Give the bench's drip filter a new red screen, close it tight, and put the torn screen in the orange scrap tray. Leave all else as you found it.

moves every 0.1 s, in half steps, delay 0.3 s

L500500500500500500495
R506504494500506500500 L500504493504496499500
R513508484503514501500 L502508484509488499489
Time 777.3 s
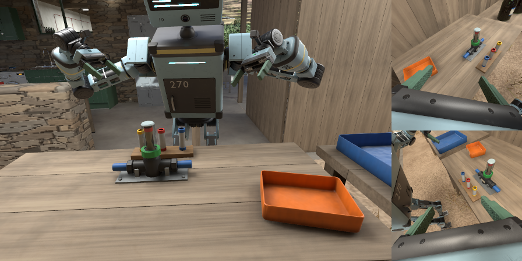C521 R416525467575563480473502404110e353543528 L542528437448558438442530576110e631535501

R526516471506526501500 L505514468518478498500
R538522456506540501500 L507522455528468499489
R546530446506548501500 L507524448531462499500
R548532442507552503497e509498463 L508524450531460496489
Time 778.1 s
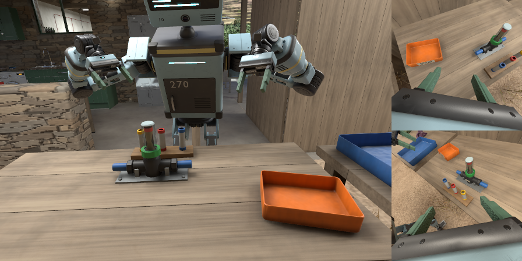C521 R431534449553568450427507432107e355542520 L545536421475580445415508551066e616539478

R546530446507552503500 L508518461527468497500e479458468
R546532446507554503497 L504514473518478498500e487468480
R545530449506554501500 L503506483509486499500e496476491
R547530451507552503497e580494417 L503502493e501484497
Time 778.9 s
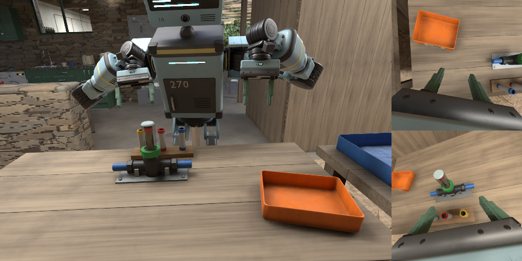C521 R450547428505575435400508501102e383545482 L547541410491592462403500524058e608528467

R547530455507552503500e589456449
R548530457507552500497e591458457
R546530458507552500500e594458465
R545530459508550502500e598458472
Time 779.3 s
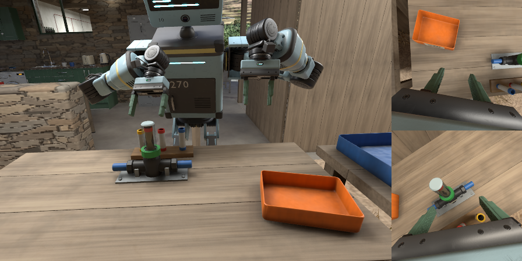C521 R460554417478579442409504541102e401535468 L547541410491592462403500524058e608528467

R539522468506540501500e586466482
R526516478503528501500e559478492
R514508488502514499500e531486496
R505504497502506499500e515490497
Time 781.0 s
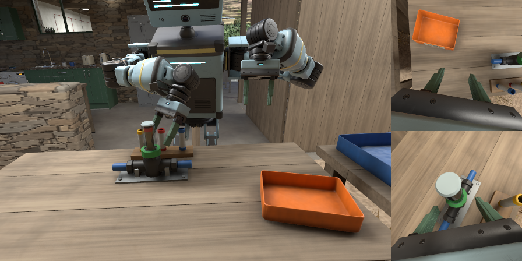C521 R466572401455581462435500576079e423523462 L547541410491592462403500524058e608528467

hold
R499504498
hold
R501500502500498500468
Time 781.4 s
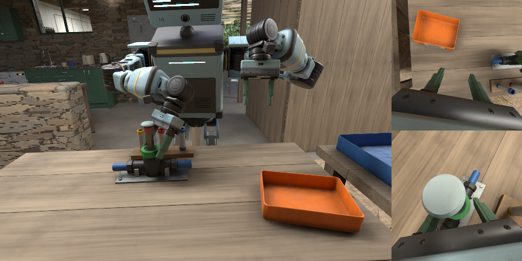C521 R463577399455581462435500576076e422525462 L547541410491592462403500524058e608528467

hold
hold
hold
hold
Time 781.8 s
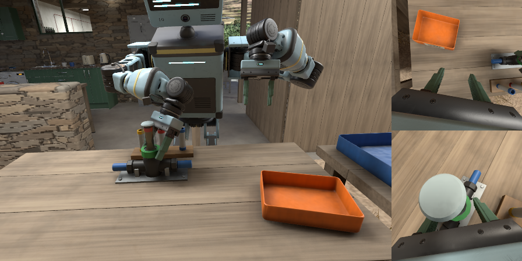C521 R463577399456581461434500575062e422526462 L547541410491592462403500524058e608528467

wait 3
R499500498499476498500
R501498497499448498500
R501498497499424498500
R501498497499406498500
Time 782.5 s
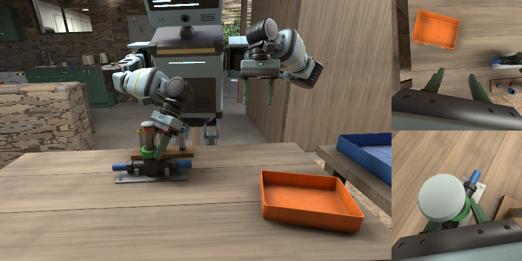C521 R463577399459581458429500570058e419525462 L547541410491592462403500524058e608528467

R502496496499400498500e394484531
R503496498499402498500
R503494498499410498500e425486532
R503494498499420498500e444480527
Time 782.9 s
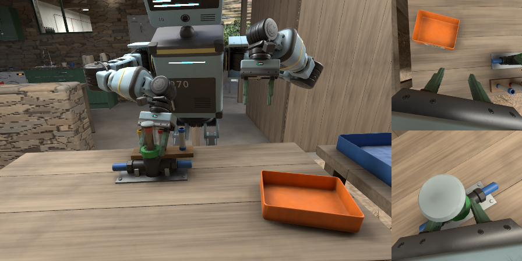C521 R463578399493581442401499512058e399523467 L546541410491592462403500524058e608528467

R504492499498428497500
R503492498498434497500
R504492499498440497500
R504490499498442497500
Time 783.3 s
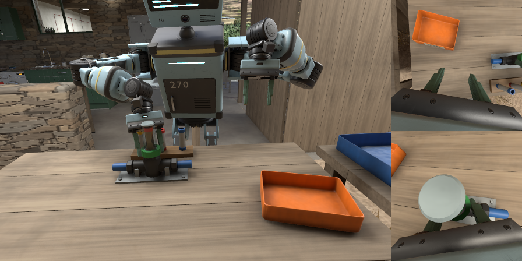C521 R464578399528582449413499451058e387520473 L547541410491592462403500524058e608529467

R504490499498442497500
R504490499498442497500
R504488499498442497500e523534492
R503488498498438497500e539548487
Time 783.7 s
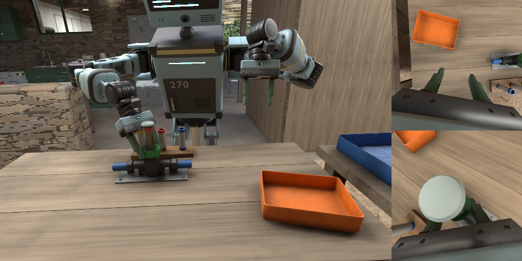C521 R464578399549582470448500415058e385523474 L547541409491592462403500524058e608529467

R503488498498430497500e562550478
R502488499498426497500e580528469
R502488499498432497500
R503488498499440498500
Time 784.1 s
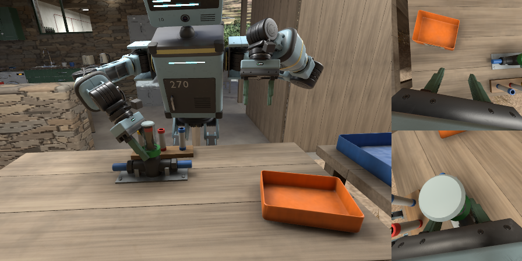C521 R464578400557582493488500401058e394532471 L547541410491592462403500524058e608528467

R503488498499460498500
R503488498499482498500
hold
hold
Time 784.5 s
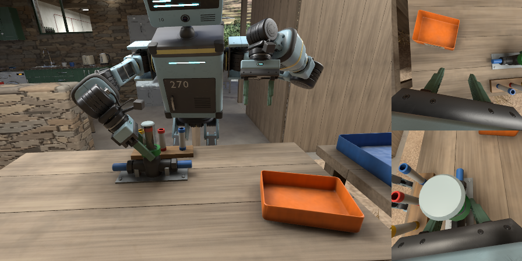C521 R464578400555581519531501405058e412530464 L547541410491592462403500524058e608528467

R502488499499500498513
hold
hold
hold
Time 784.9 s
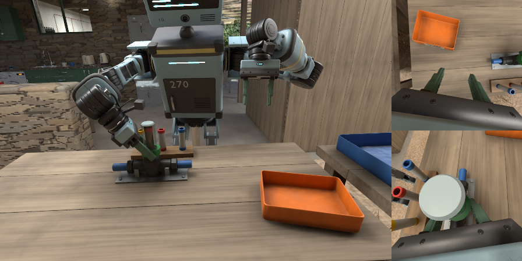C521 R464577400555581520533500406065e413530464 L546541410491592462403500524058e608528467

R499502498500502500500
R499504498500516500500
R500506500500536500500
R498506501500556500500
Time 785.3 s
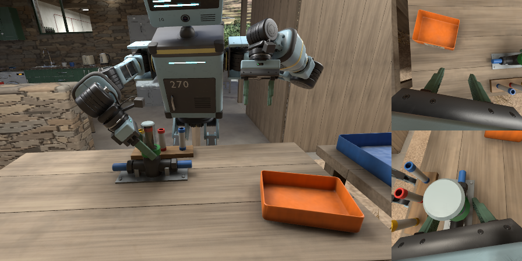C521 R464576400555581519533500406071e413529464 L547541410491592462403500524058e608528467

R497502499502568499500
R499498498502574499500
R502498499502572499500
R503500501502568499500
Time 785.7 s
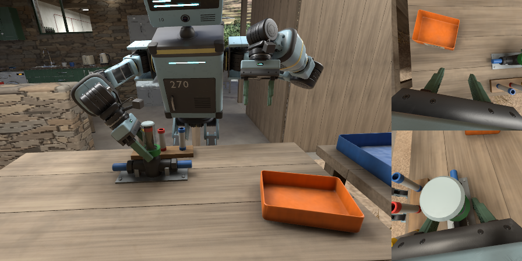C521 R464578399558581493488500401071e396534470 L546541410491592462403500524058e608528467

R500500500502566499500
R499500498500566500500e483502511
R499500498500566500500
R499502498502568499500
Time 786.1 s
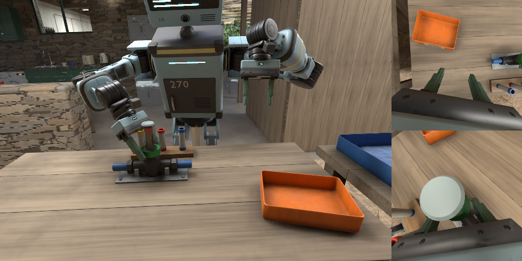C521 R464577399549581468445500416071e386533475 L547541410491592462403500524058e608528467

R499500498502572499500
R499500498502576499500
R496500498500582500500
R496502498501590502500
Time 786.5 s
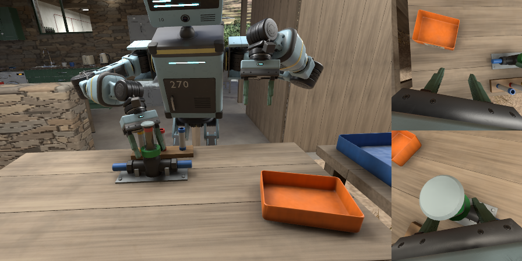C521 R464577399527581448411500455071e387534475 L547541410491592462403500524058e608528467

R497502499503594501500
R498500501500596500500
R498502501500598500500e601476468
R499502503503598501500e606450469
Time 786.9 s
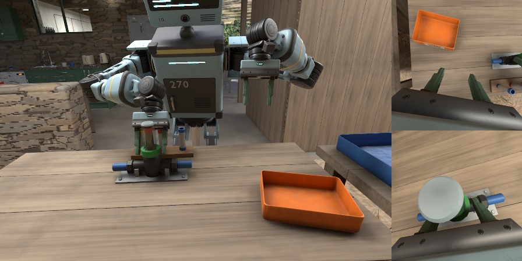C521 R463577399484581444404500528071e402537469 L547541410491592462403500524058e608528467

R498498501503590501500e602444477
R499500503500582500500
R498498501500576500500
R499500503500564500500
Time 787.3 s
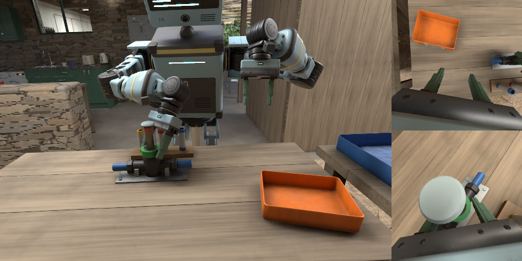C521 R463577399451581468445500583071e424529462 L547541410491592462403500524058e608528467

R501500502500550500473
R500500500500530500500
hold
hold
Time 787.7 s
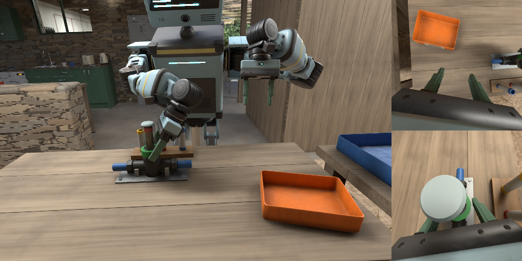C521 R463577400442581492486500599061e444527463 L547541410491592462403500524058e608528467

R496500498500496500500
R498500497500478500500
R498500497498456501500
R498500497498438501500
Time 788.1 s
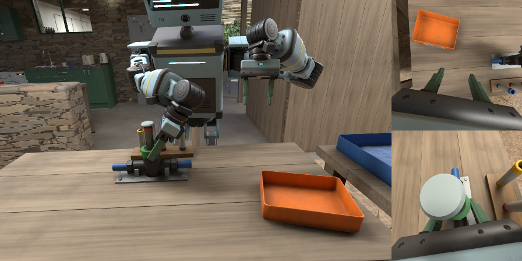C521 R463577400442581493487500599058e446527463 L547541410491592462403500524058e608528467

R497500495497428499500
R497498495499420498500
R497498495499412498500
R498498494497406499500e388484516
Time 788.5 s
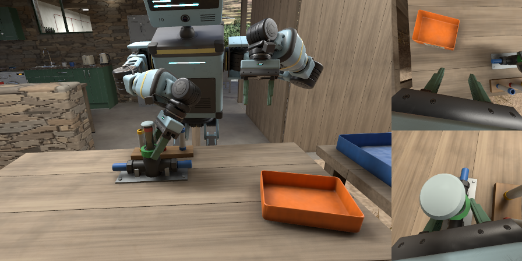C521 R463577400450581470448499585058e428528462 L547541410491592462403500524058e608528467

R499498496497402499500
R501496494499402498500
R501496494499404498500
R502496496496408498500e420490535
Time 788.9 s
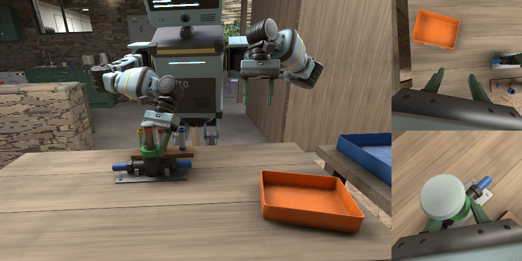C521 R463577399480581445405499532058e405525465 L547541410491592462403500524058e608528467

R502494496496416498500e438478529
R503494498498424497500
R503494498498432497500
R503492498498436497500
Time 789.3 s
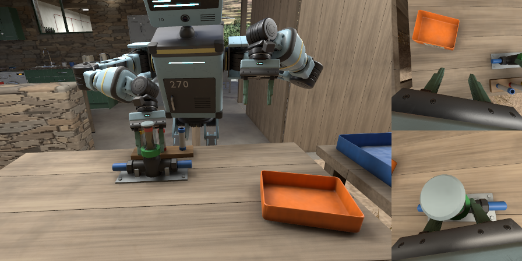C521 R463577399519582446406499465058e389523472 L546541410491592462403500524058e608528467

R503492498498438497500
R505492497497440495500
R506492498497438495500
R506490498498438497500e525530491
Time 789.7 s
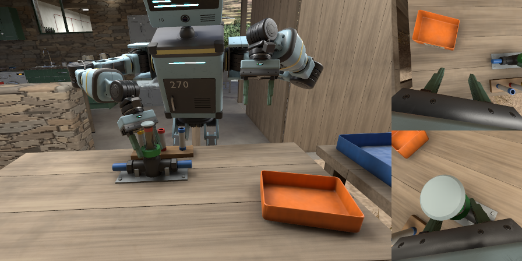C521 R463577400542582462434499425058e385523474 L547541410491592462403500524058e608528467

R504490499498436497500e542544484
R504490499498428497500e563538476
R504490499498422497500e582512465
R504490499498430497500
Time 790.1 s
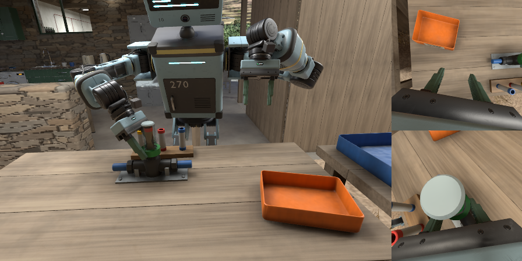C521 R464577400556582486475500403058e390530472 L546541409491592462403500524058e608528467

R504490499498442497500
R504490499498462497500
hold
hold
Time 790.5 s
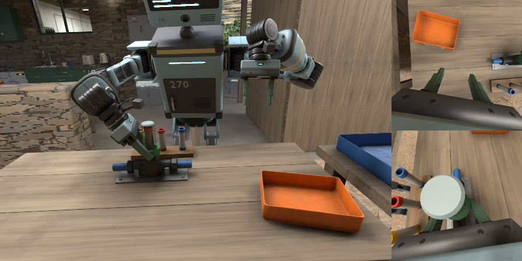C521 R464577400555582518529501404058e409530465 L547541409491592462403500524058e608528467

R503490501498498497512
hold
R503492501
hold
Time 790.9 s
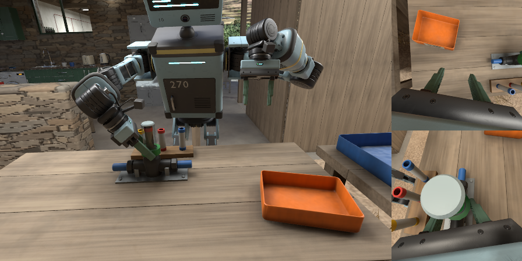C521 R464577400555582519532501405060e412529464 L546541410491592462403500524058e608528467

R499502498502502499500
R499504498502520499500
R500506500500540500500
R497504499500558500500
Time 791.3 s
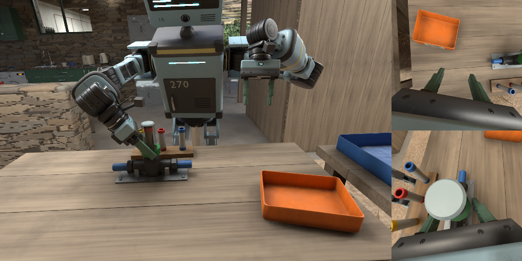C521 R464576400556581518530500405070e412529464 L547541410491592462403500524058e608528467

R497500499502570499500
R499500498502574499500
R502500499502570499500
R502500499502568499500
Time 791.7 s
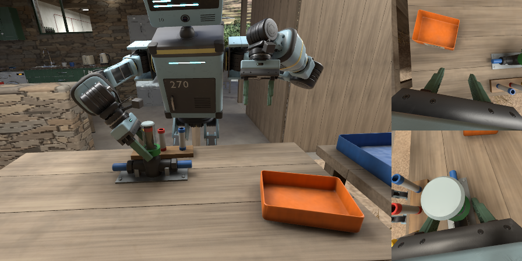C521 R464577399558581491485500401070e395533470 L546541410491592462403500524058e608528467

R500498500502566499500
R500500500502566499500e487498509
R499500498500566500500
R498502497500568500500
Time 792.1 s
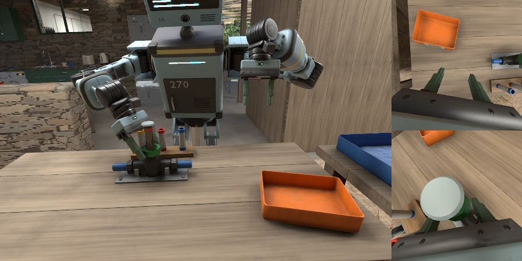C521 R464577399548581467443500418070e386531475 L547541410491592462403500524058e608528467

R498502497503572501500
R499500498503576501500
R497500499500582500500
R497502499500590500500
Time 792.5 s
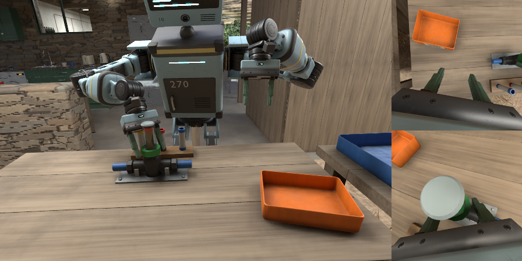C521 R464577399522581446407500463070e388532474 L547541410491592462403500524058e608528467

R497502499502594499500
R497500499502596499500
R498500501501598502500e603482468
R499502503501598502500e607458471
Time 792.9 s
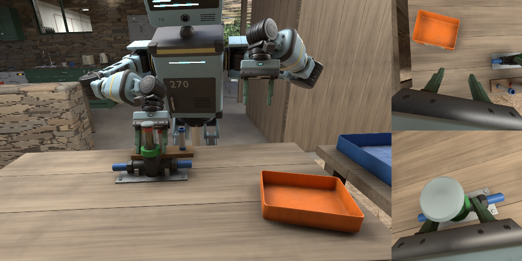C521 R463577399488581443402500521070e402534468 L547541410491592462403500524058e608528467

R499498503501590502500e602458481
R498496501500582500500
R498500501500574500500
R499502503502562499500
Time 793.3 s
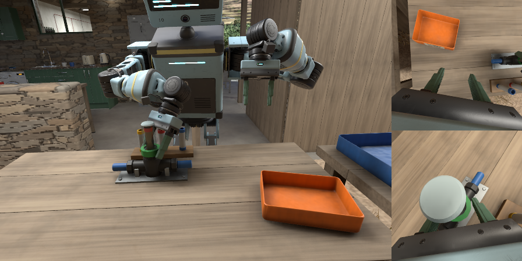C521 R463577399453581465440500580070e425528462 L547541410491592462403500524058e608528467

R501502502500548500474
R500500500500528500500
hold
hold
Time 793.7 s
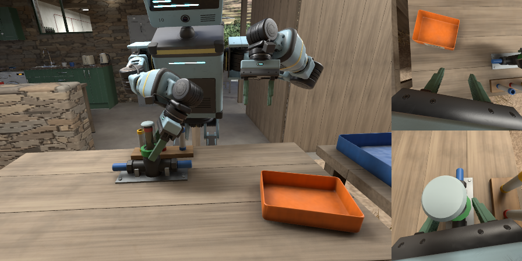C521 R463577400442581491484500599069e444527463 L547541410491592462403500524058e608528467

R498500497500494500500
R498498497498474501500
R498498497497452499500
R498498497499436498500
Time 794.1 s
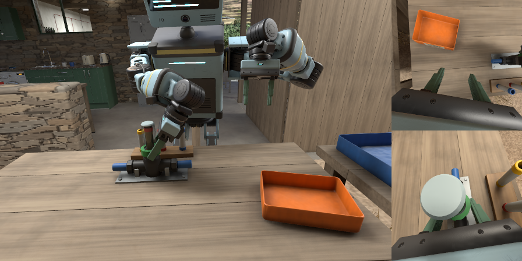C521 R463577400442581493487499599058e446527463 L547541410491592462403500524058e608528467

R497498495497426499500
R497498495497418499500
R498496494497410499500
R498496494497404499500
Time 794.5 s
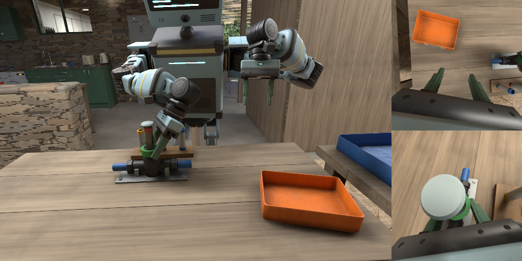C521 R463577400451581468445499584058e427528462 L547541410491592462403500524058e608528467

R499496496497404499500
R499496496499402498500
R501494494498402497500e406486535
R502494496498410497500
